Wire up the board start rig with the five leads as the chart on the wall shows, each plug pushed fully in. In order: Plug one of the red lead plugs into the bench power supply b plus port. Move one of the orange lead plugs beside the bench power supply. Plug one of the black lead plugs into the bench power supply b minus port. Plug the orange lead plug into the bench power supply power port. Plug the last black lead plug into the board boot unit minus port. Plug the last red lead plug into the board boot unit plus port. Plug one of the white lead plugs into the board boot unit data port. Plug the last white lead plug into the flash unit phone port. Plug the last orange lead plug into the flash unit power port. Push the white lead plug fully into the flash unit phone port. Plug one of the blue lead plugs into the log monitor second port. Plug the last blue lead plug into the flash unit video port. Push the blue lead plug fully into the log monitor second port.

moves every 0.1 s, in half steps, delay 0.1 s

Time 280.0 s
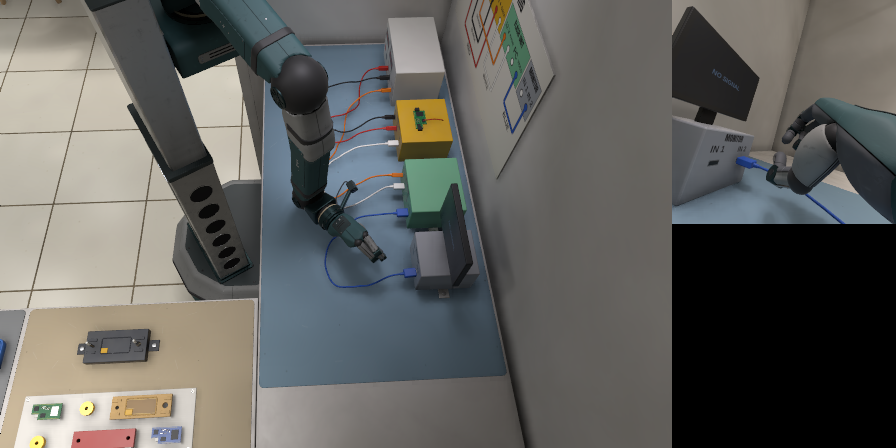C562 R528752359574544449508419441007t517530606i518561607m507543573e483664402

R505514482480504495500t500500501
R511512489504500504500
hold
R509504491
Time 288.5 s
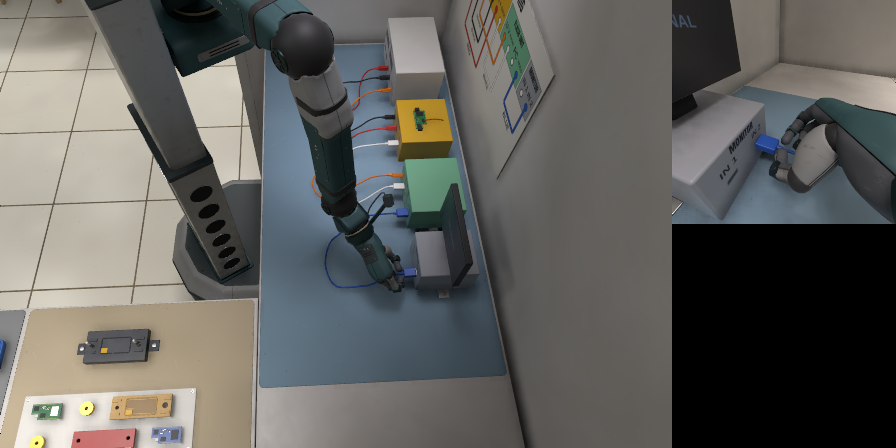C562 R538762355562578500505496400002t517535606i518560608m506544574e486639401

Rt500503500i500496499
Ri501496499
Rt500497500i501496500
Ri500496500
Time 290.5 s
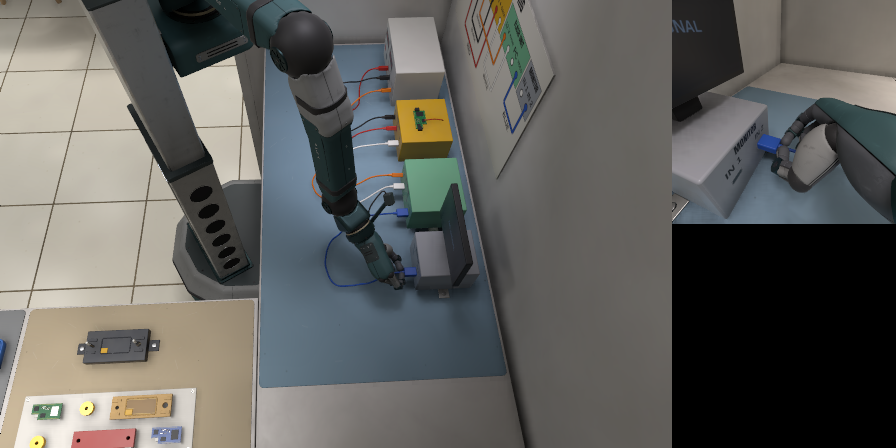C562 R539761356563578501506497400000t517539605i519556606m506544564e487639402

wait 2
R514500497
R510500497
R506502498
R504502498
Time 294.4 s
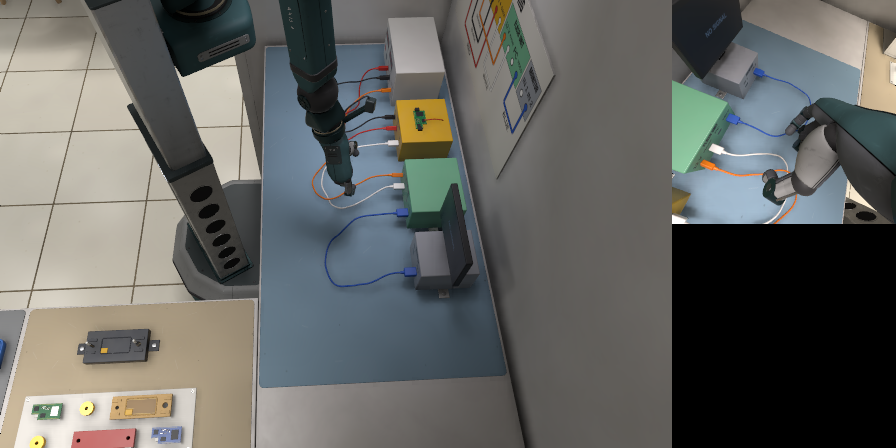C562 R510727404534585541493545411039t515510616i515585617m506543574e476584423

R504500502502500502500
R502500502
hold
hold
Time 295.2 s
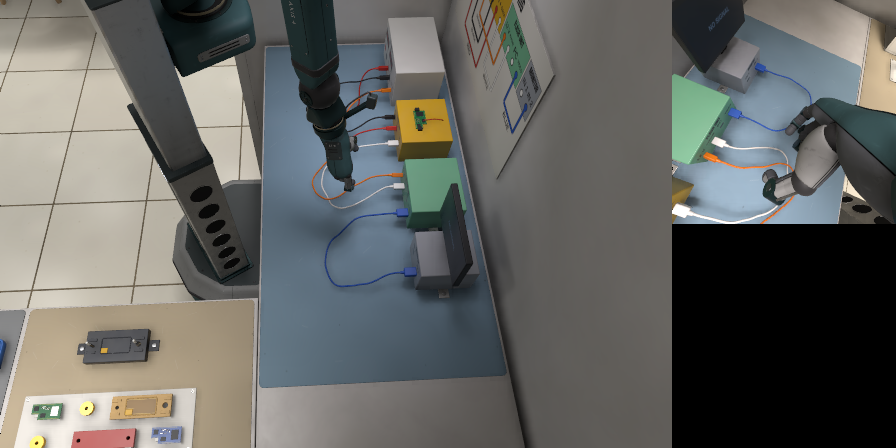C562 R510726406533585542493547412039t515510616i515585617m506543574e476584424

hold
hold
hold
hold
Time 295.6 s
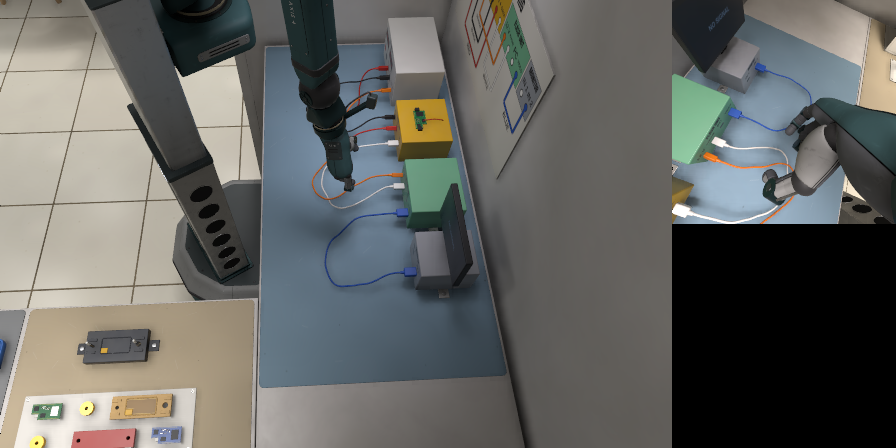C562 R510726406533585542493547412039t515510616i515585617m506543574e476584424

hold
hold
hold
hold
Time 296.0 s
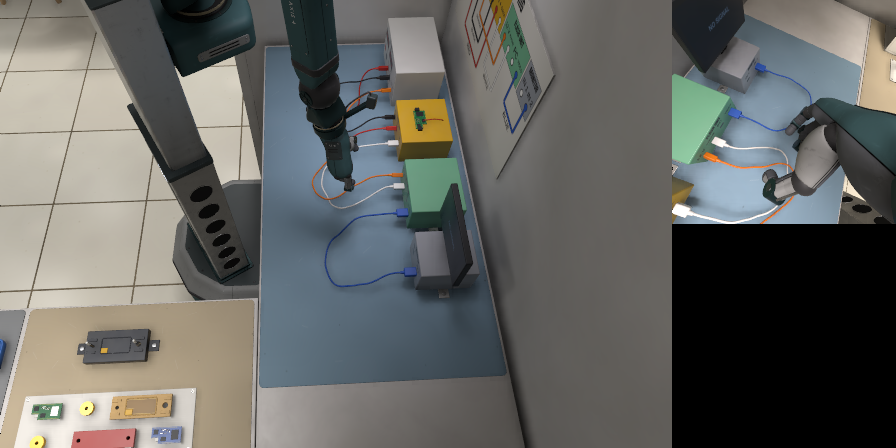C562 R510726406533585542493547412039t515510616i515585617m506543574e476584424

done
